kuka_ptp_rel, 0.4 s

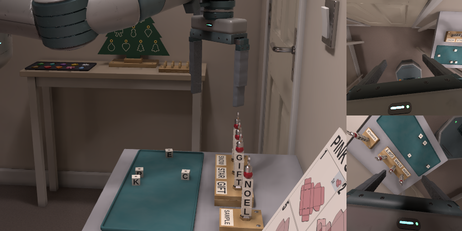R joints 87 50 -74 83 -94 103 0, 671 -405 196, 0 0 -100, -53 85 0, 128. L joints 109 7 -94 63 108 -97 57, 691 -3 314, 0 0 -100, 0 -100 0, 128. Torso joints 652. Camera 485 -1440 468, 8 95 -29, 100 -9 0

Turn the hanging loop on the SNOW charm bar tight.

R: PTP_REL {A1 0.33, A2 1.77, A3 0.14, A4 2.45, A5 0.94, A6 0.71, A7 -29.95}
